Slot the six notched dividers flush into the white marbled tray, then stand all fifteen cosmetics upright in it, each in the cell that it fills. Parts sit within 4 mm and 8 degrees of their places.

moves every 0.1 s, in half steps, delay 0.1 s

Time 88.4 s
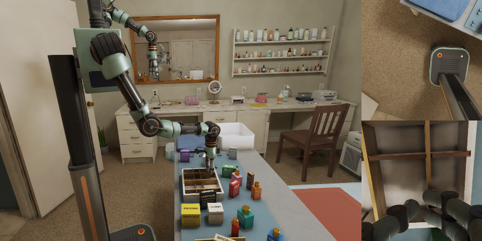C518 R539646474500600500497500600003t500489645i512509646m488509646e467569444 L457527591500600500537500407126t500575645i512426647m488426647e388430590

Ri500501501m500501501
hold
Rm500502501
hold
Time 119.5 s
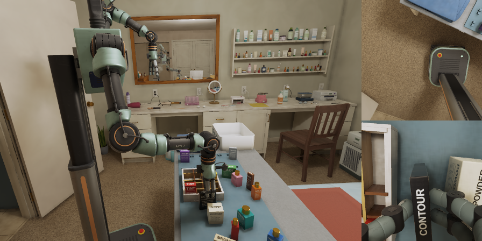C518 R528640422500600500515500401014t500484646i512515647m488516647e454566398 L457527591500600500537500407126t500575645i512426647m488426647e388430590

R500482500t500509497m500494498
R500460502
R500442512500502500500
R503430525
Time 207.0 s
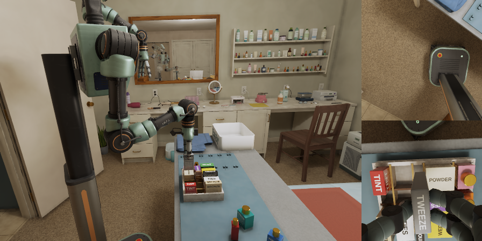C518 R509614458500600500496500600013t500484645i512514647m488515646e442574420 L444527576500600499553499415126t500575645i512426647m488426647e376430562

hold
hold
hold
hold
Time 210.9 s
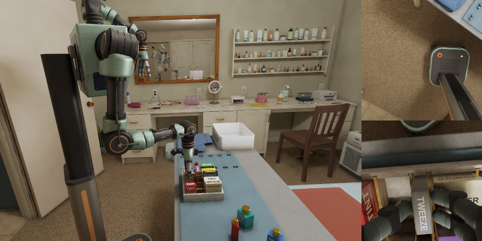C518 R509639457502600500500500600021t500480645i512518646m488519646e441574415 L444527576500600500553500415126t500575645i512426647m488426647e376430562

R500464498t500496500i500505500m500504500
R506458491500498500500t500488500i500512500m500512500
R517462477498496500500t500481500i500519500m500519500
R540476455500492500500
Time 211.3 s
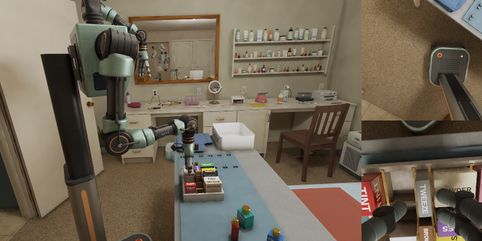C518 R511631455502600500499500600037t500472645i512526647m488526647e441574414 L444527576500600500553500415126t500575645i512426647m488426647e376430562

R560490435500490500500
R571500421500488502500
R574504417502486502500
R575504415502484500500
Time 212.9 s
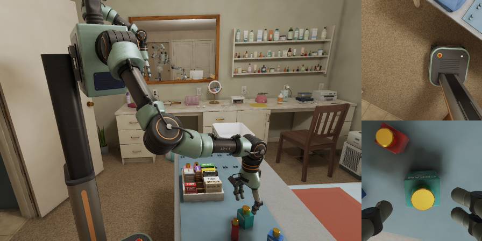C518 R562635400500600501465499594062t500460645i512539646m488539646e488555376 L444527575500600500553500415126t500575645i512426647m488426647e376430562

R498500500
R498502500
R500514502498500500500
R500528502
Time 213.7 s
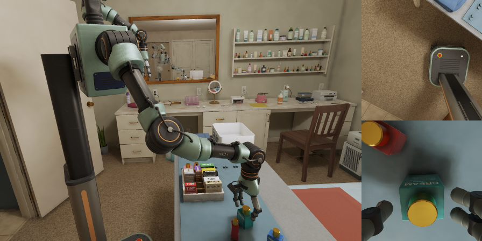C518 R561644400500600500465500594059t500462645i512537646m488538646e489558381 L444527575500600500553500415126t500575645i512426647m488426647e376430562

R498518500t500505500i500495500m500495500
Rt500505500i500495500m500495500
Rt500505500i500495500m500495500
Rt500505500i500495500m500495500
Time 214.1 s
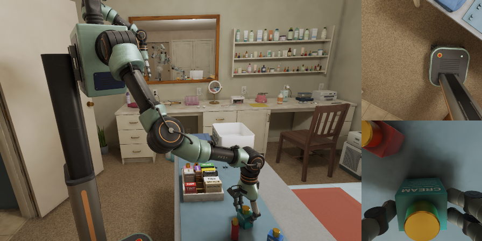C518 R561647400500600500465500594047t500468645i512532647m488532646e489559384 L444527575500600500553500415126t500575645i512426647m488426647e376430562

Rt500501500i500499500m500499500
Rt500504499i500497499m500497499
Rt500508498i500494499m500495499
R498498500t500509498m500494499
R498480500t500509498i500493499m500493499
R498458502t500509498
R493446505500496500500i500493499m500493499
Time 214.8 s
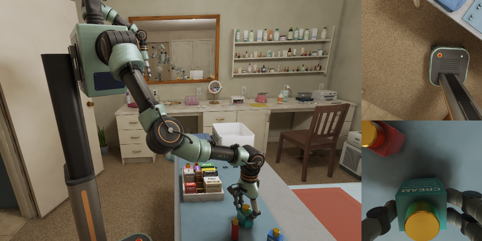C518 R562644400500600500465500594044t500469645i512530647m488530646e489559383 L444527575500600500553500415126t500575645i512426647m488426647e376430562

R485444511500492500500
R476446519500486500500
R466446528500478500500
R456452536500472500500
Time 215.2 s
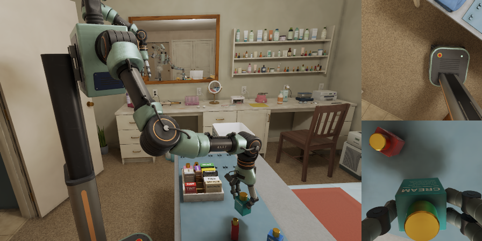C518 R558632403501600500458501591044t500469645i512530647m488530647e486556375 L444527575500600500553500415126t500575645i512426647m488426647e376430562

R450458545500468500500
R447464548500464500500
R445470548502462502500
R445476548502462502500
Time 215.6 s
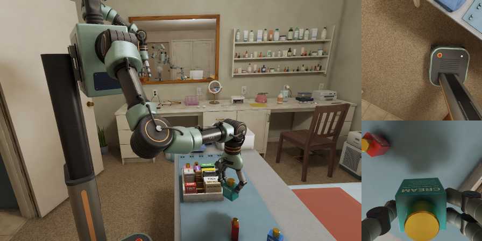C518 R548623413501600499437501577044t500469645i512530647m488530647e481555370 L444527575500600500553500415126t500575645i512426647m488426647e376430562

R445480548500464500500
R445484548500464500500
R443488548500462500500
R443490550500462500500
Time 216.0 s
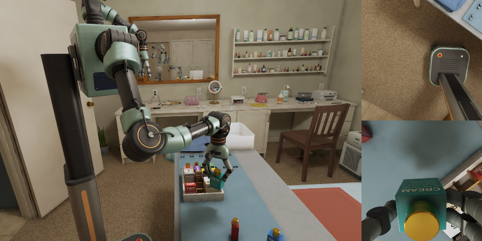C518 R534619425501600500415501553044t500469645i512530647m488530647e473560374 L444527575500600500553500415126t500575645i512426647m488426647e376430562

R443494550500462500500
R443498550500462502500
R445500550500462502500
R442502551502462500500
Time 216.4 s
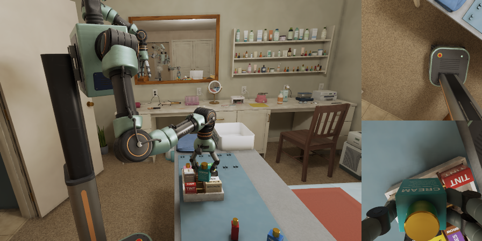C518 R524618434501600499405501531044t500469645i512530647m488530647e465566381 L444527575500600500553500415126t500575645i512426647m488426647e376430562

R443506550502462500500
R448510544500464500500
R455514538500470500500
R470522525500480500500
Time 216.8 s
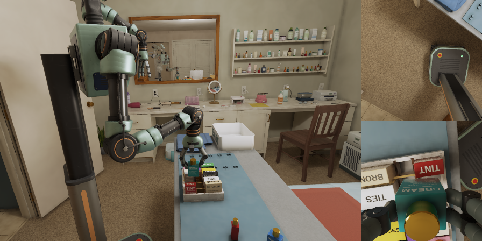C518 R513619445501600500400501504044t500469645i512530647m488530647e450573397 L444527576500600500553500415126t500575645i512426647m488426647e376430562

R485530511500490500500
R496532501
R498534498
R498540498
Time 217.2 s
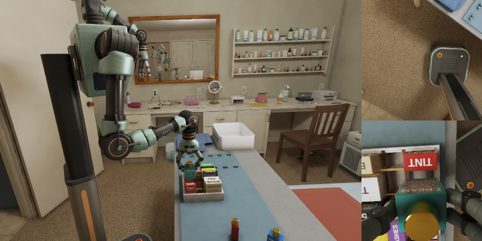C518 R510626448500600500400500497044t500469645i512530647m488530647e444574404 L444527576500600500553500415126t500575645i512426647m488426647e376430562

R498548498
R498544498
R498534500
R500518500
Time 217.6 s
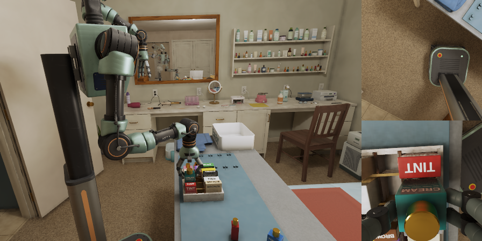C518 R510634447500600500400500497044t500469645i512530647m488530647e443573404 L444527576500600500553500415126t500575645i512426647m488426647e376430562

R500506498
hold
hold
hold
hold
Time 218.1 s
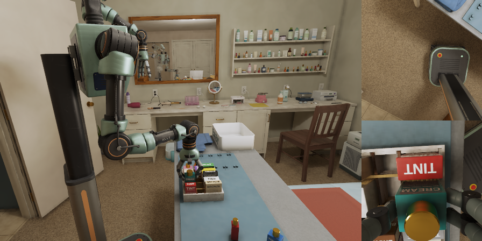C518 R510636447501600500400501498044t500469645i512530647m488530647e443574404 L444527575500600500553500415126t500575645i512426647m488426647e376430562

R498502498
R498506498498498500500
R498510498
R500510498
R498512498
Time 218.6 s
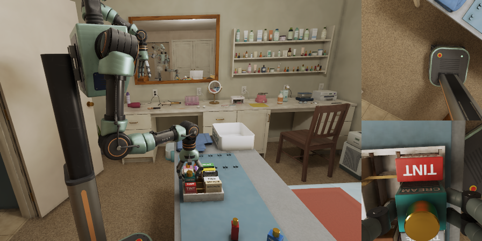C518 R510637447501600499400501497044t500469645i512530647m488530647e443574405 L444527576500600500553500415126t500575645i512426647m488426647e376430562

R498512498
R498512498
hold
hold
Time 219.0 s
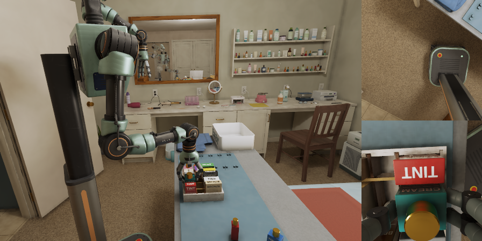C518 R510639447501600499400500497044t500469645i512530647m488530647e443574405 L444527576500600500553500415126t500575645i512426647m488426647e376430562

hold
hold
R498512500498500498500
R498522500496500497500
R498526500
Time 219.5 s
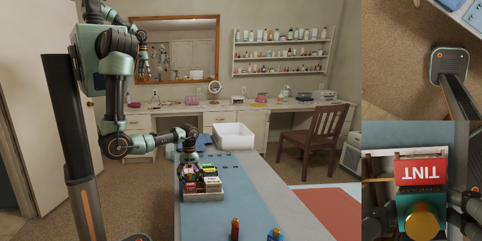C518 R510641447501600498400501497044t500469645i512530647m488530647e443574405 L444527575500600500553500415126t500575645i512426647m488426647e376430562

R500526500t500507499i500495499m500495499
R498518498t500502500i500498500m500498500
R498508498t500499500i500501500m500501500
Rt500498500i500502500m500502500
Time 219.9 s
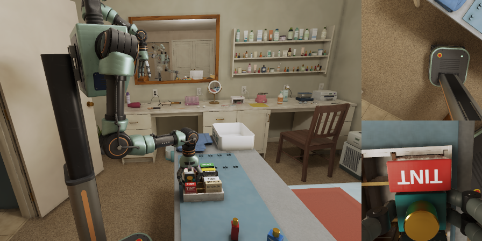C518 R510645447502600498400502497045t500468646i512530647m488530647e443574407 L444527576500600500553500415126t500575645i512426647m488426647e376430562

Rt500497500i500504500m500504500
Rt500496500i500504500m500504500
R498498500t500496500i500504500m500504500
R498480500
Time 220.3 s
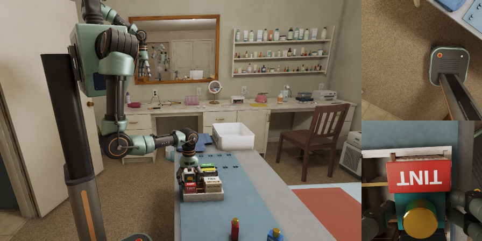C518 R510645447502600498400502497054t500464646i512535647m488535647e443574407 L444527576500600500553500415126t500575645i512426647m488426647e376430562

R498458498
R500440498
R504436493t500504500i500495500m500496500
R516454473500504500500t500512500i500488500m500488500
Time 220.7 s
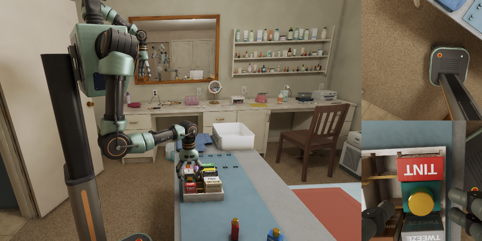C518 R510634447502600498400502497056t500463646i512536647m488536647e442574406 L444527576500600500553500415126t500575645i512426647m488426647e376430562

R531476447500506500500t500512500i500488500m500488500
R546488424502508500500i500493500m500492500
R556494407502508500500t500504499i500496499m500497499
R559498400502510500500t500503500i500496500m500497500
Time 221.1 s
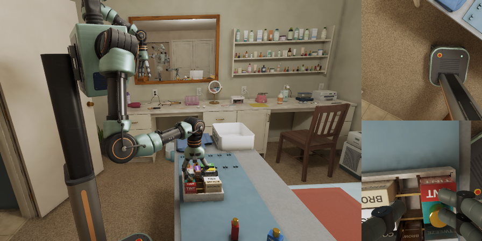C518 R518629435502600498400502501033t500474646i512525647m488525647e451571391 L444527576500600499553499415126t500575645i512426647m488426647e376430562

R559500400502510500500t500503499i500497499
R559500404502510500500t500505499i500496499m500496499
R558502408502510500500t500501500i500499500m500499500
R558506406500510500500t500503500i500497500m500498500
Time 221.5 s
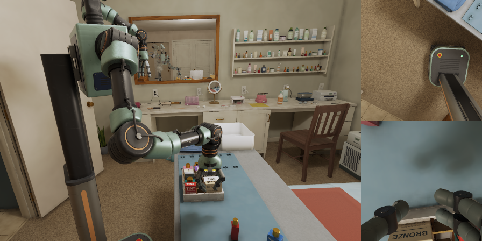C518 R531629414501600499400501509026t500478645i512521646m488521646e468557367 L444527575500600500553500415126t500575645i512426647m488426647e376430562

R558508406500508500500t500500501i500500501m500499500
R556512405502508500500t500499500m500500501
R553516413502508500500i500501500
R541520431500508500500t500499500
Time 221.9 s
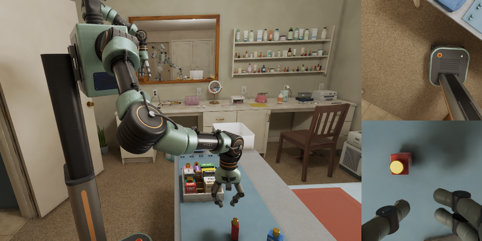C518 R543631394500600500401500515025t500478645i512520647m488521647e478543357 L444527575500600500553500415126t500575645i512426647m488426647e376430562

R526522454
R510516480m500500499
R501506494
R498500500
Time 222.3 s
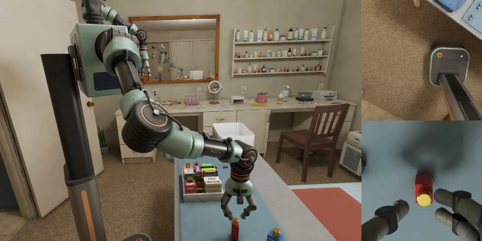C518 R548634385500600500402500518026t500478645i512521646m488521647e481543358 L444527575500600500553500415126t500575645i512426647m488426647e376430562

hold
hold
hold
R498514502500502500500
R498526502t500503500i500496500m500497500
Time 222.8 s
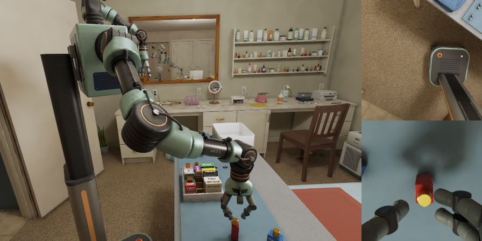C518 R548634385500600500402500518026t500478645i512521646m488521646e481543358 L444527575500600500553500415126t500575645i512426647m488426647e376430562

R498532502t500504500m500496500
R500530500t500504500i500496500m500496500
R498518502t500504500i500496500m500496500
Rt500504500i500496500m500496500
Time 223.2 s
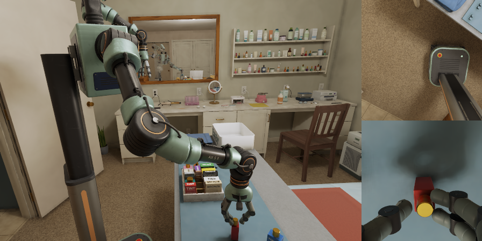C518 R548640385500600500402500519019t500482645i512517646m488518646e480548362 L444527575500600500553500415126t500575645i512426647m488426647e376430562

R498502500t500504500i500496500m500496500
Rt500504500i500495500m500496500
Rt500504500i500495500m500496500
Rt500499500i500501500m500496500
Rt500502499i500498499m500499499
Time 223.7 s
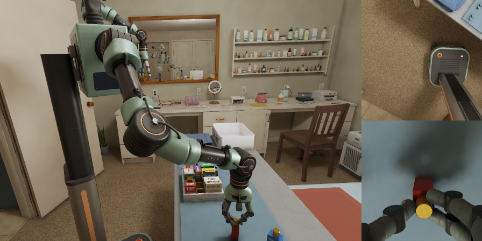C518 R548641385500600500402500519010t500486646i512513647m488514647e480549363 L444527575500600500553500415126t500575645i512426647m488426647e376430562

Rt500506497i500496498m500497498
Ri500495498
R498496500
R498478500
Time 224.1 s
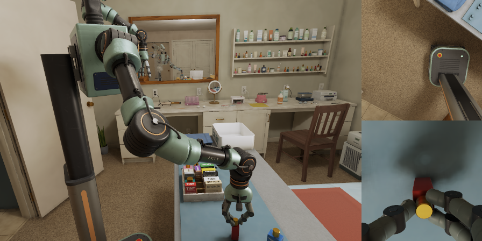C518 R548641385500600500402500519009t500486645i512512646m488513646e480549363 L444527575500600500553500415126t500575645i512426647m488426647e376430562

R498458500500502500500
R494442509500508500500m500496499
R487436522500516498500
R478438538500528500500
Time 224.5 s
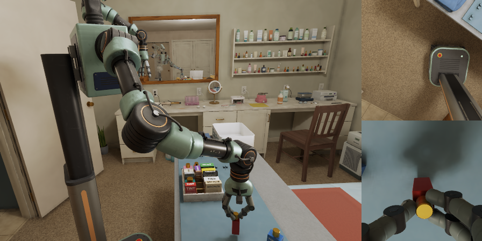C518 R548632386500600500402500521009t500486645i512512646m488513646e481542357 L444527575500600500553500415126t500575645i512426647m488426647e376430562

R469444553502540500500t500506498i500495498
R465454562502548500500t500507498i500494498m500495498
R464462568500552500500
R461470572500554502500m500494498
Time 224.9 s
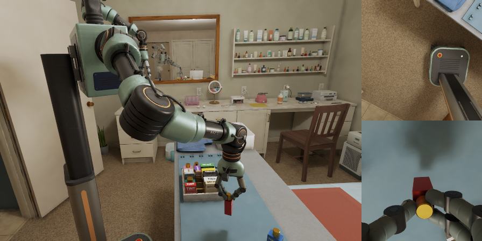C518 R543620396501600500411501546009t500487645i512512646m488513646e483532352 L444527575500600500553500415126t500575645i512426647m488426647e376430562

R460476574502556500500t500507497i500493498
R460484576500558500500
R460490576500558500500
R460494576500558500500
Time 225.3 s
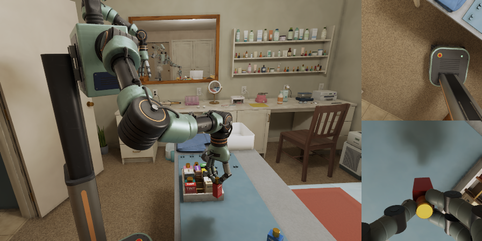C518 R535615412501600500437501578008t500487645i512512647m488513646e479542357 L444527575500600500553500415126t500575645i512426647m488426647e376430562

R458500573500556500500
R458506573500556500500
R463510570500552500500
R470514555502540500500
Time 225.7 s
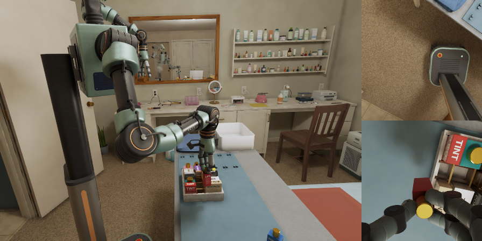C518 R525615430500600500481500598008t500487645i512512647m488513646e466565379 L444527575500600500553500415126t500575645i512426647m488426647e376430562

R479522534500526500500
R489538514500514500500
R495550503
R499554496
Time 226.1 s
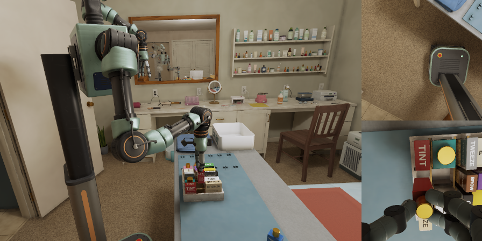C518 R522619437500600500498500600008t500487645i512512647m488513646e460569387 L444527576500600500553500415126t500575645i512426647m488426647e376430562

R500550498
R500532498
hold
hold
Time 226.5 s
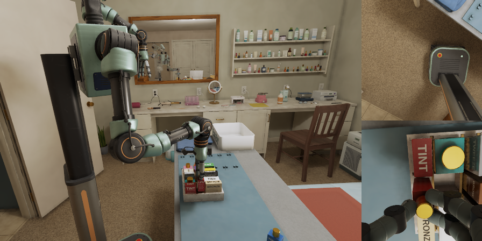C518 R522629437500600500498500600008t500487645i512512647m488513646e458571390 L444527575500600500553500415126t500575645i512426647m488426647e376430562

hold
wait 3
R498500498
hold
hold
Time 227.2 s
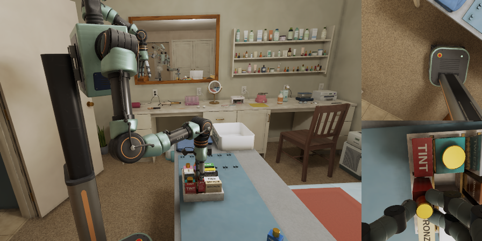C518 R522629437500600500498500600008t500487645i512512647m488513646e458571390 L444527575500600500553500415126t500575645i512426647m488426647e376430562

hold
R498504500502498500500
R498508500505498503500
R498512498505498503500
R500512498
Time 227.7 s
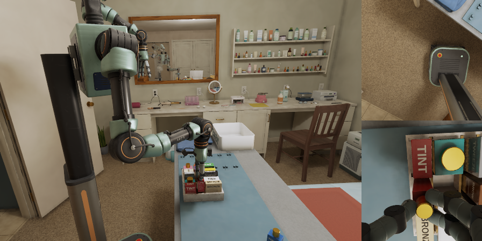C518 R522630437499600502497498600008t500487645i512512647m488513646e458570389 L444527576500600500553500415126t500575645i512426647m488426647e376430562

R498512500502500500500
R498512500
R498512498
hold
